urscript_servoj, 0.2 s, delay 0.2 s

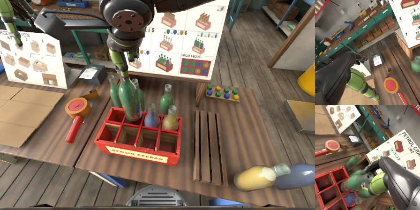R joints 140 7 -110 105 100 -56 76, 400 96 358, -1 0 -100, 92 39 -1, 19, tips 16 30 124, 24 64 125, 7 63 125, -11 43 56, -22 42 51. L joints 106 63 -70 87 80 -91 23, 522 388 416, 0 0 -100, -100 -1 0, 96, tips 15 12 123, 21 -106 124, 4 -106 125, -13 -107 122, -28 -104 102. Torso joints 458. Base. Head 0 52. Camera 99 3 600, 62 0 -79, 0 -100 0
servoj([2.4451, 0.1180, -1.9126, 1.8324, 1.7487, -0.9731, 1.3213]) # right
rq_move(206) # right
set_thumb([0.016, 0.030, 0.124]) # right
set_index([0.024, 0.064, 0.125]) # right
set_middle([0.007, 0.063, 0.125]) # right
set_ring([-0.011, 0.043, 0.056]) # right
set_little([-0.022, 0.042, 0.051]) # right
servoj([1.8464, 1.1010, -1.2193, 1.5209, 1.4046, -1.5830, 0.3964]) # left
rq_move(0) # left
set_thumb([0.015, 0.012, 0.123]) # left
set_index([0.021, -0.106, 0.124]) # left
set_middle([0.004, -0.106, 0.125]) # left
set_ring([-0.013, -0.107, 0.122]) # left
set_little([-0.028, -0.104, 0.102]) # left
set_torso([0.458])
set_base([0.000, 0.000, 0.0000])
set_head([0.0011, 0.9006])

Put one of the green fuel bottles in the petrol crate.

servoj([2.4374, 0.1098, -1.9208, 1.8440, 1.7266, -0.9620, 1.3461]) # right
rq_move(246) # right
set_thumb([0.017, 0.053, 0.116]) # right
set_index([0.022, 0.055, 0.122]) # right
set_middle([0.006, 0.051, 0.119]) # right
set_little([-0.021, 0.041, 0.051]) # right
servoj([1.8466, 1.1016, -1.2192, 1.5222, 1.4046, -1.5832, 0.3971]) # left
set_head([-0.0005, 0.8993])
